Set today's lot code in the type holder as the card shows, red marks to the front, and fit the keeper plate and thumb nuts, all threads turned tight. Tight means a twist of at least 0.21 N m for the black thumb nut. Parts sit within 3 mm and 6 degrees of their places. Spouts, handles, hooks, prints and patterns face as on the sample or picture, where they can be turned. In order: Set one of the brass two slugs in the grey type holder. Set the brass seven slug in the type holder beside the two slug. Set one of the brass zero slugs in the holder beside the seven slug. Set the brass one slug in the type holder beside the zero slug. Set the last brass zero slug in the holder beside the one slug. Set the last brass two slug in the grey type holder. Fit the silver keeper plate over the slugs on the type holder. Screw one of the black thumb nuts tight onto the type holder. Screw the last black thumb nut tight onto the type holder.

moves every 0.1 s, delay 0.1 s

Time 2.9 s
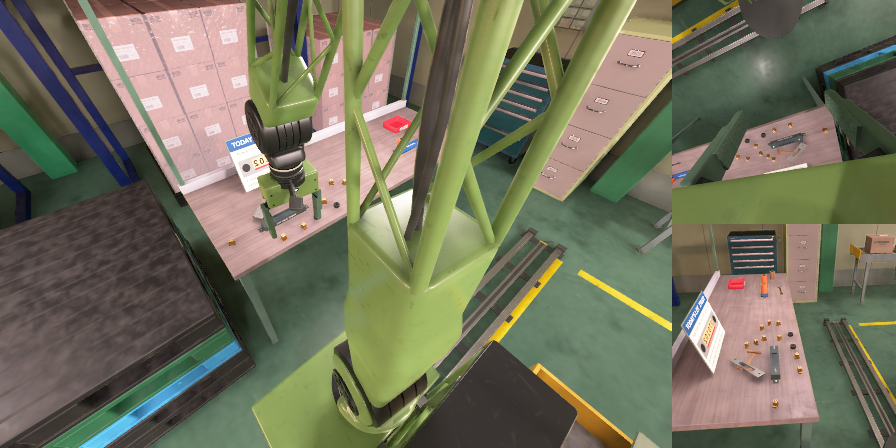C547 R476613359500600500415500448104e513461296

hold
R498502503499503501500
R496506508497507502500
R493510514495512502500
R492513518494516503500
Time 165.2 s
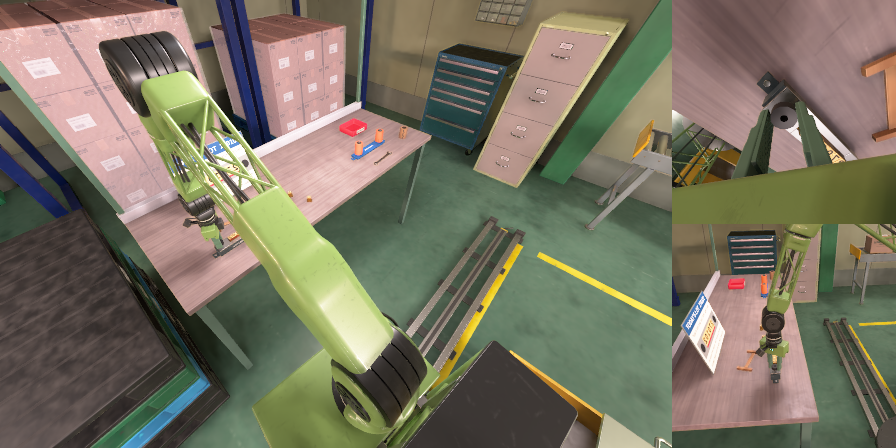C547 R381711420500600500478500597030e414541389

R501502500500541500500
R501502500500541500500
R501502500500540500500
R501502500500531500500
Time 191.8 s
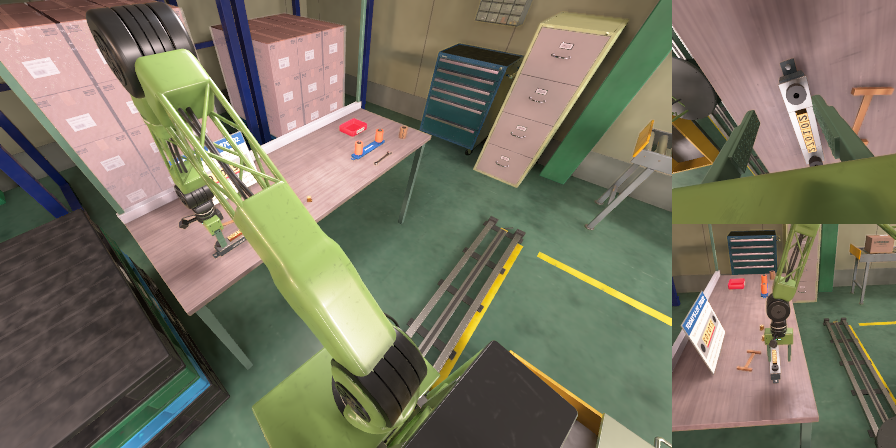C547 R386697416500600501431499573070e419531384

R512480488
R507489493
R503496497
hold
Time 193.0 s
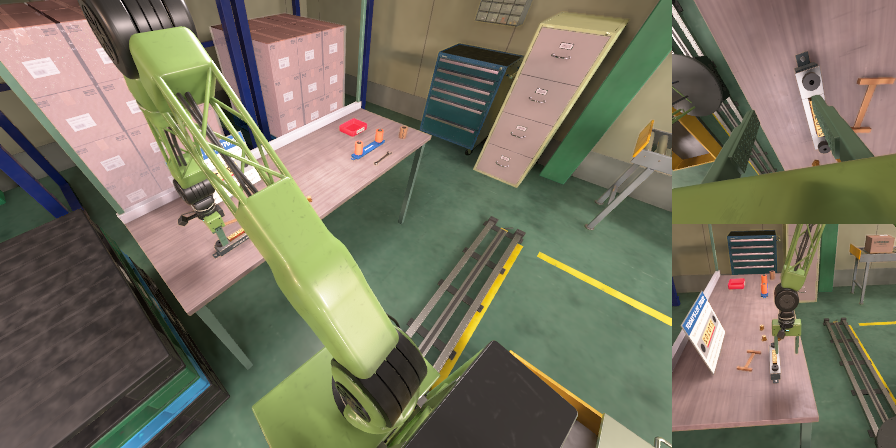C547 R391690412500600500431500573070e425521379

done
